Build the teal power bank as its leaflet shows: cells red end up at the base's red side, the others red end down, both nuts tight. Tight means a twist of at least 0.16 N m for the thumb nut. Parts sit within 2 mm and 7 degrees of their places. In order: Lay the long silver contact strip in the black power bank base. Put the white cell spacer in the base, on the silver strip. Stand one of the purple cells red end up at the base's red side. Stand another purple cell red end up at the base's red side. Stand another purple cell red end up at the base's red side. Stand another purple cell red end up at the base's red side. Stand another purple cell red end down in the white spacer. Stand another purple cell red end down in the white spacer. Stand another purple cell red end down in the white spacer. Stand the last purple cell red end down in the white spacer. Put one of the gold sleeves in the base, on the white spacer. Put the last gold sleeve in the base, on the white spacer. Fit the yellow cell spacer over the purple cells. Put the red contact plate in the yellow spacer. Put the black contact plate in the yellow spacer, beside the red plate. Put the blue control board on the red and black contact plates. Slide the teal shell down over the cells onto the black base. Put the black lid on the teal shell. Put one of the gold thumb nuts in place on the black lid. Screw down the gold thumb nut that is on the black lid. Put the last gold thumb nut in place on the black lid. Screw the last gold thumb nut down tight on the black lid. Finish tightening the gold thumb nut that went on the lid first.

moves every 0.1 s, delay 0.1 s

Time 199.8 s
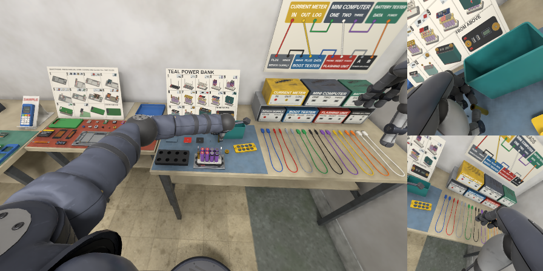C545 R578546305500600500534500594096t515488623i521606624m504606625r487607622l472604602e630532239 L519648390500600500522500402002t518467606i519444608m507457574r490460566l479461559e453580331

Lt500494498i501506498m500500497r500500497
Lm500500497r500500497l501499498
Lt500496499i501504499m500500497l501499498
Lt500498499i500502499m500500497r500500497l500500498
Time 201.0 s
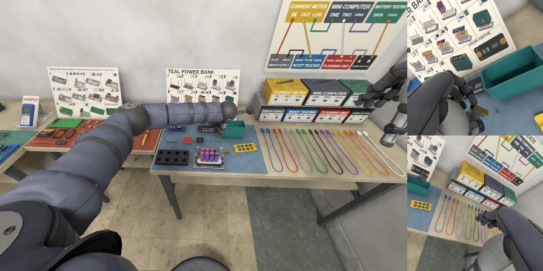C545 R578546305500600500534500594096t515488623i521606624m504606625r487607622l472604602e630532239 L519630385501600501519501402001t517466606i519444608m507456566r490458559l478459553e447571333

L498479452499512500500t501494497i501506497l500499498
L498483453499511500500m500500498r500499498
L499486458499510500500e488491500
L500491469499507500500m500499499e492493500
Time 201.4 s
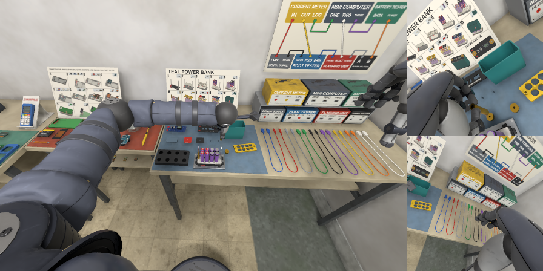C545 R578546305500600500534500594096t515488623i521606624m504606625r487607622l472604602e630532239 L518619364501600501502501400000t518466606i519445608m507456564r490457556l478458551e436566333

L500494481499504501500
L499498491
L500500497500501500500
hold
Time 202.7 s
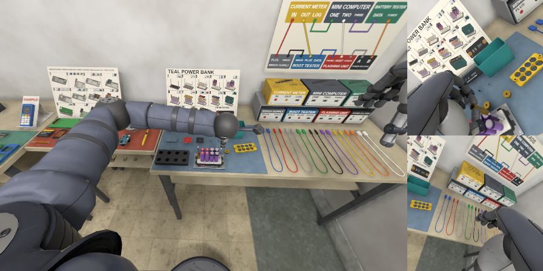C545 R578546305500600500534500594096t515488623i521606624m504606625r487607622l472604602e630532239 L518620356497600505496505400001t518465606i519445608m507455563r490457556l478458551e437567333

hold
hold
L500507500
L500515500
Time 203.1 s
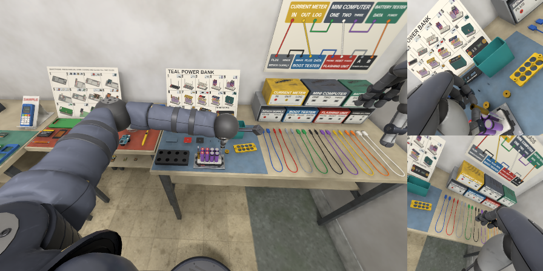C545 R578546305500600500534500594096t515488623i521606624m504606625r487607622l472604602e630532239 L518621356497600505496505400001t518465606i519445608m507455563r490457556l478458551e437567333

L499522499
L499525500
L500526500e502510498
L500525500
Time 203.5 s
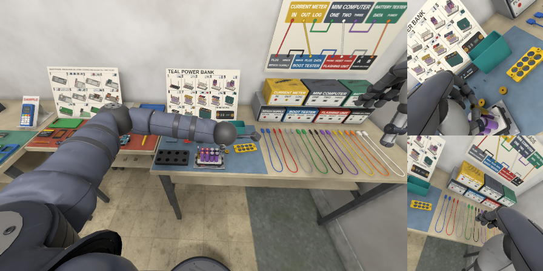C545 R578546305500600500534500594096t515488623i521606624m504606625r487607622l472604602e630532239 L518629356497600505496505400001t518465606i519445608m507455563r490457556l478458551e437572332

L500523500
L500519500
L500513500t501495498
L500507500t500496498i500505497
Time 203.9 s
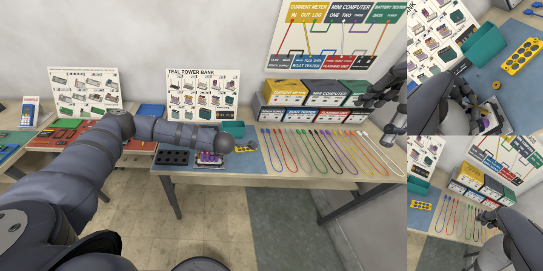C545 R578546305500600500534500594096t515488623i521606624m504606625r487607622l472604602e630532239 L518639357497600505496505400001t518465606i519445608m507455563r490457556l478458551e438576331

hold
hold
hold
Lt500498499i500502499
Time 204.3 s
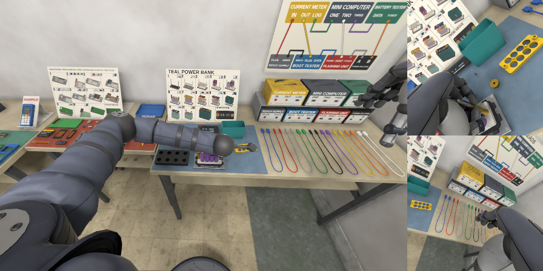C545 R578546305500600500534500594096t515488623i521606624m504606625r487607622l472604602e630532239 L518641357497600505496505400001t518466606i519445608m507455563r490457556l478458551e438577331

Lt501500500i500501500
Lt500502500i500498500
Lt500503501i500497500
Lt500504500i500496499
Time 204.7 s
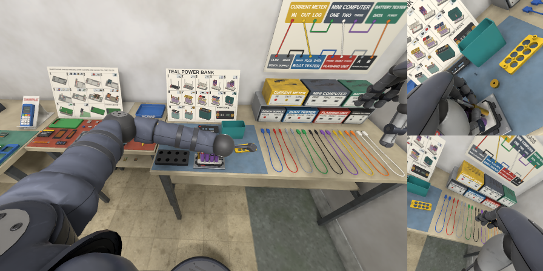C545 R578546305500600500534500594096t515488623i521606624m504606625r487607622l472604602e630532239 L518641357498600505496505400002t518466606i518444609m507455563r490457556l478458551e438577331

hold
Lt500500499
hold
hold
Lt500499500
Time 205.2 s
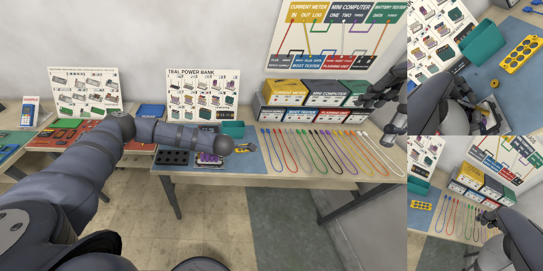C545 R578546305500600500534500594096t515488623i521606624m504606625r487607622l472604602e630532239 L518641357497600505496505400007t518469606i518440608m507455563r490457556l478458551e438577331

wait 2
L500491500
L500479500t500504500i499494500m500500502r500501502l500501501
L500463500t499512500i498486500m500502505r500502503l501502503e499479505
L500452500t497518504i497481503m499502509r500503504l501502506
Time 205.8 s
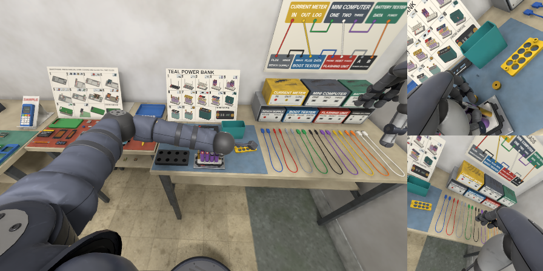C545 R578546305500600500534500594096t515488623i521606624m504606625r487607622l472604602e630532238 L518637356498600505496505400007t518469606i518439608m507455563r490457556l478458551e438575331

L500447500m500501508r500501506l500500504
L502449500m500500506r500500504l500501502
L508461505500499501500r500500502l500500502
L516476510499498501500r500500502e519484504
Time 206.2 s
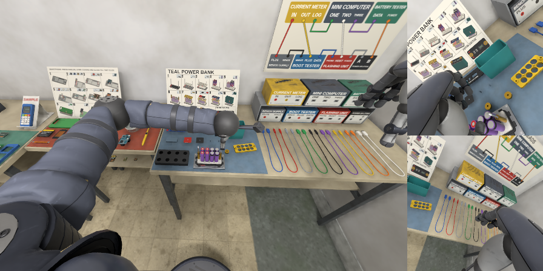C545 R578546305500600500534500594096t515488623i521606624m504606625r487607622l472604602e630532239 L518615357498600505496505400033t515486610i515420611m506456573r490459563l478460556e437565333

L528495516499496501500r500500502
L537511521499494502500r500500502l500500501
L541523524498493502500r500500502
L540529524498493501500l501500501
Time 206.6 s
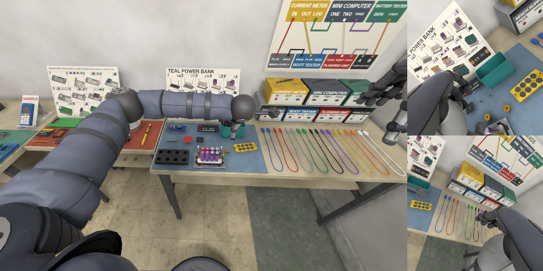C545 R578545305500600500534500594096t515488623i521606624m504606625r487607622l472604602e630531239 L529610363495600503502503400034t515487610i515420611m507456574r490460565l478460558e450561335

L538533523499494501500
L536537521500495501500l501501501
L532541519500495501500e549516480
L527545516500496500500
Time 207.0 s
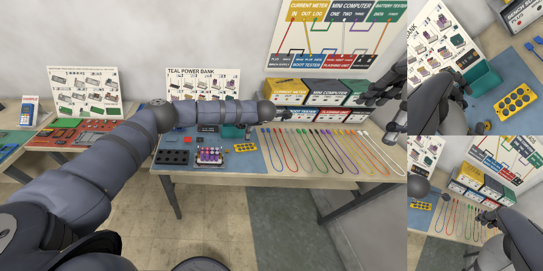C545 R578545305500600500534500594096t515488623i521606624m504606625r487607622l472604602e630531239 L545624373493600499511500401034t515487610i515420611m507456574r490460566l479460559e472568330

L519546511
L510545506501499500500
L504534503
L501522501
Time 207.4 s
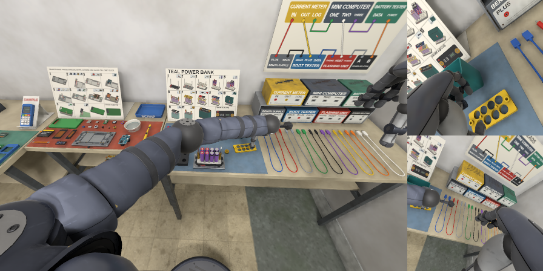C545 R578546305500600500534500594096t515488623i521606624m504606625r487607622l472604602e629532239 L553643378492600498515499401034t515487610i515420611m507456574r490460566l479461560e488577321

L499511501
hold
hold
hold
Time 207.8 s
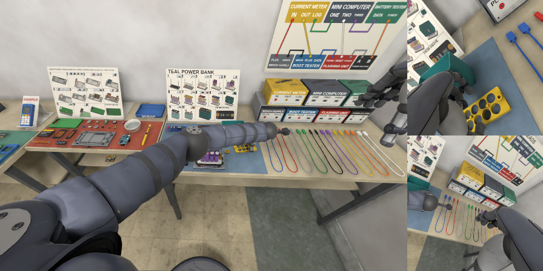C545 R578546305500600500534500594096t515488623i521606624m504606625r487607622l472604602e630532239 L554649378492600499515500401034t515487610i515420611m507456574r490460566l479461560e491580318

L500505499
L500509499
L499512499
L499512500
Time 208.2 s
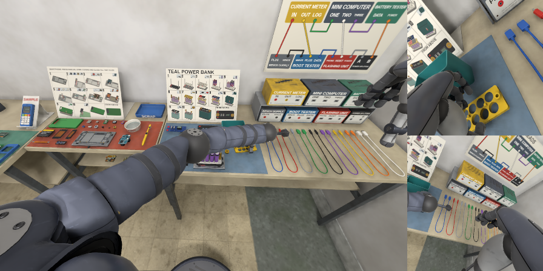C545 R578546305500600500534500594096t515488623i521606624m504606625r487607622l472604602e630532239 L554652378492600499515500401034t515487610i515420611m507456574r490460566l479461560e492582317

L499510500
L500507500
hold
hold
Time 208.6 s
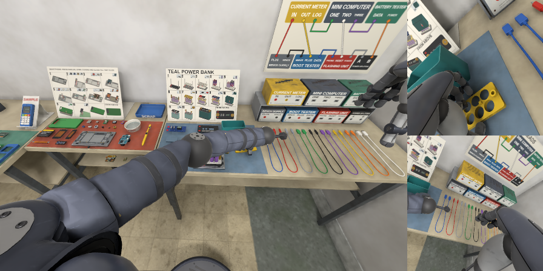C545 R578546305500600500534500594096t515488623i521606624m504606625r487607622l472604602e630532239 L554656378492600499515500401034t515487610i515420611m507456574r490460566l479461560e493583315

L500500500
Lt501495496i501505497
hold
Lt501496497
Lt500497499i500503499
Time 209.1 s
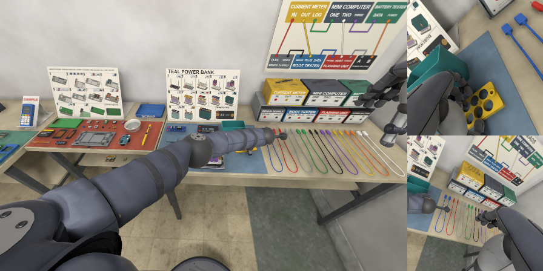C545 R578546305500600500534500594096t515488623i521606624m504606625r487607622l472604602e630532239 L554656378492600499515500401027t516482606i516424608m507456574r490460566l479461560e494583315

Li500503499r500500499
Lt500496500i501505499m500500498r500500497l500499498
Lt500496499m500500497l500500497
Lm500500497r500500497
Lt500495499m500500497r500500497l500500498
L500495500t500494498i500506498m500500497r500500497l500499498
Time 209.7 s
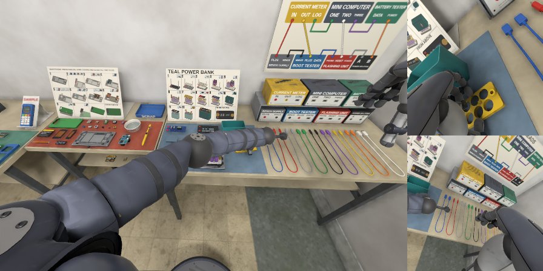C545 R578546305500600500534500594096t515488623i521606624m504606625r487607622l472604602e630532239 L554656378492600499515500401027t516482607i516425608m507456571r490460563l479461557e494583315

L500487500
L499473501t500493499i501508498m500500497r500499497l501499498
L498458500e483477519
L493450497t500492498i501510497m500500497r500499498l500499498
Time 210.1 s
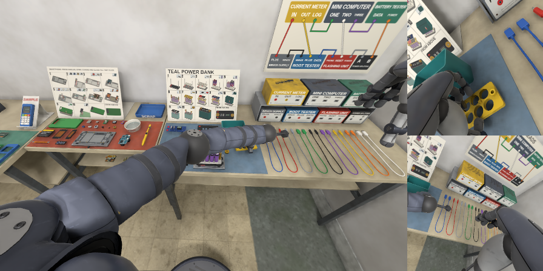C545 R578546305500600500534500594096t515488623i521606624m504606625r487607622l472604602e630532238 L554650378492600499515500401026t516481607i516424608m507456568r490460560l479460555e491581318

L485451492499501500500m500500497r500499498l500500498
L474458488499503500500
L463467484499504499500m500499498r499499498l500499498
L456478480499505499500e441489518
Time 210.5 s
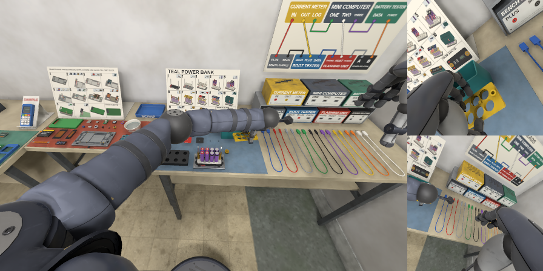C545 R578546305500600500534500594096t515488623i521606624m504606625r487607622l472604602e629532239 L548630375493600500513501401027t516482607i516425608m507456564r490458558l479459552e477571328

L452488478499506499500e441492513
L451495477499506499500e441497507
L451499476499506500500e442500502
L453500477499506500500e445499498
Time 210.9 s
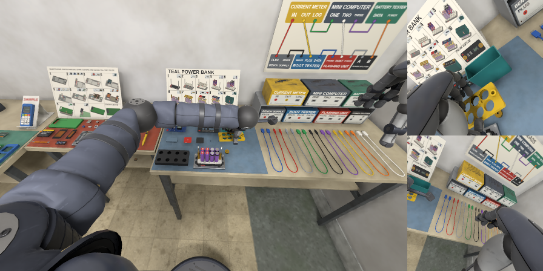C545 R578546305500600500534500594096t515488623i521606624m504606625r487607622l472604602e630532239 L528624366495600500505501400027t516482607i516425608m507455563r490458556l478458551e452568334

L456501479499505500500e450499495
L465501484499504499500e461497494
L477502489
L488501494
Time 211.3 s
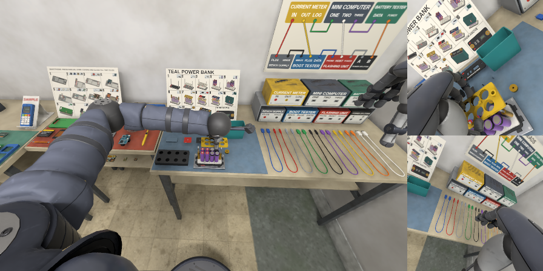C545 R578546305500600500534500594096t515488623i521606624m504606625r487607622l472604602e630532239 L511624358496600501498501400027t516482607i516425608m507455563r490458556l478458551e431567332

L495501497
hold
hold
hold
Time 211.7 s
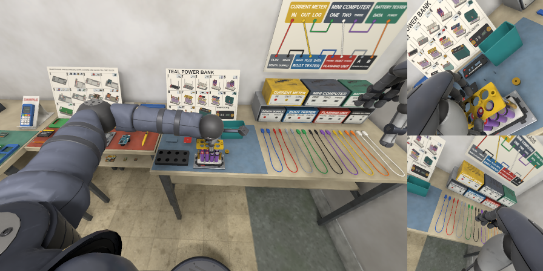C545 R578546305500600500534500594096t515488623i521606624m504606625r487607622l472604602e630532238 L507624356496600500497500400027t516482607i516425608m507455563r490458556l478458551e427567331

hold
L500503500500501500500
L501507500500501499500
L500508500500501499500
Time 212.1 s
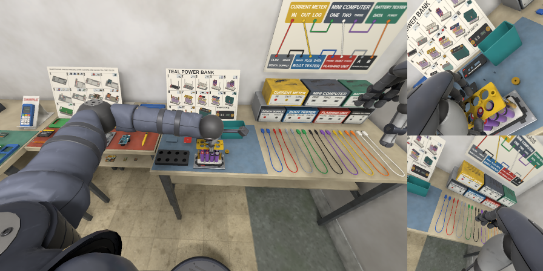C545 R578546305500600500534500594096t515488623i521606624m504606625r487607622l472604602e630532239 L507625356496600500496500400027t516482607i516425608m507455563r490458556l478458551e427568331

L500506500
L500504500501500499500
L500504500
hold
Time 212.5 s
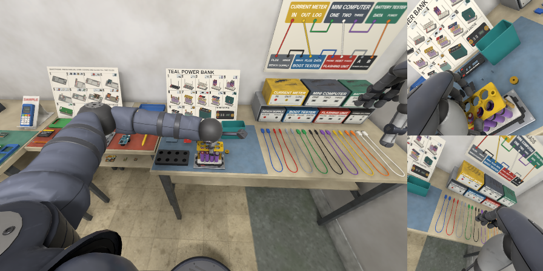C545 R578546305500600500534500594096t515488623i521606624m504606625r487607622l472604602e630532239 L507627356498600501496501400027t516482607i516425608m507455563r490458556l478458551e427569331

hold
hold
L500505500
L500511500
L500515500
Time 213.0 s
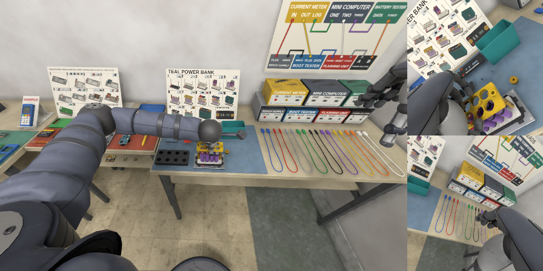C545 R578546305500600500534500594096t515488623i521606624m504606625r487607622l472604602e630532239 L507629356498600501496501400027t516482607i516425608m507455563r490458556l478458551e427570330

L500515500
L500513500
L500509500
L500507499
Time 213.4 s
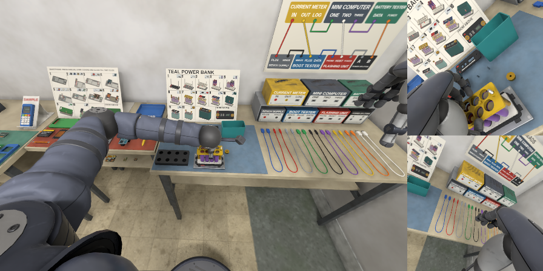C545 R578546305500600500534500594096t515488623i521606624m504606625r487607622l472604602e630532239 L507635356498600501496501400027t516482607i516425608m507455563r490458556l478458551e427573330

L500506500
L500504500
hold
hold
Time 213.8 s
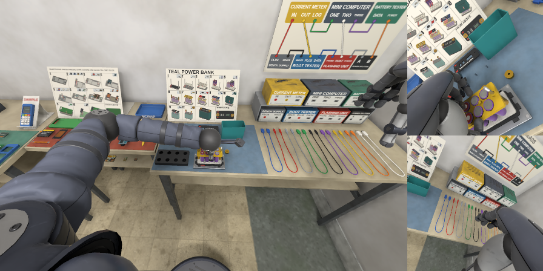C545 R578546305500600500534500594096t515488623i521606624m504606625r487607622l472604602e630532239 L507637356498600501496501400027t516482607i516425608m507455563r490458556l478458551e427575330

Lt500493498i501507498r500499499
Lt500498499i500502499r500499500
Lt500501500i500499500r500501500
Lt499502501i500498500r500501500
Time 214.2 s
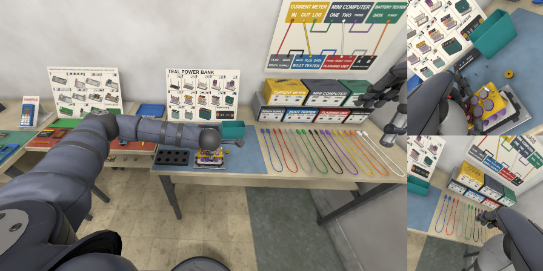C545 R578546305500600500534500594096t515488623i521606624m504606625r487607622l472604602e630532239 L507637356498600501496501400027t516482607i516424608m507455563r490457556l478458551e427575330

Lt499504502i499496501
Lm500501502r500500502l500501501
Lm500501506r500500504l500502504
Lr500501504l501503504
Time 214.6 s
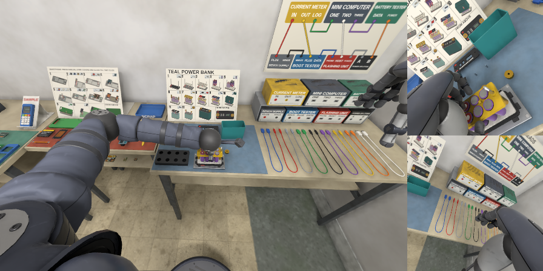C545 R578546305500600500534500594096t515488623i521606624m504606625r487607622l472604602e630532239 L507637356498600501496501400032t515486609i516421609m507456564r490458557l478459552e427575330

Lm500500506r500501506l501501505
Lt500500499m500500505
Lm500500504r500501505l500500503
Lm500500503r500500502
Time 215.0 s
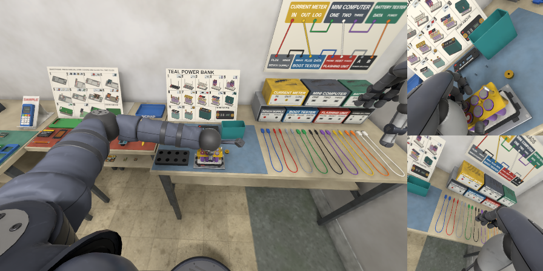C545 R578546305500600500534500594096t515488623i521606624m504606625r487607622l472604602e630532239 L507637356498600501496501400032t515486608i516420609m507457572r490459564l479460557e427575330

Lr500500502l500500502
L500498500
L500492500
L499484501t500499500i500501500e498490502
